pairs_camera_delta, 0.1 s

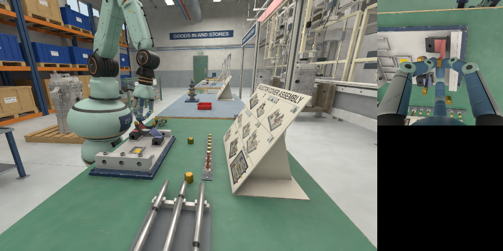R -213 -34 790, -18 95 23, 62 -7 78, 2, tips 0 -12 146, 8 5 145, -5 3 144. Base. Camera 1120, -2 -96 -29

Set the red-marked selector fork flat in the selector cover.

position x=+0 y=-1 z=+0 rotation rx=-0.1 ry=-0.3 rz=+0.0 grip=+3 thumb thumb_x=+2 thumb_y=+21 thumb_z=-13 index index_x=-21 index_y=-22 index_z=-21 middle middle_x=+5 middle_y=-3 middle_z=-3
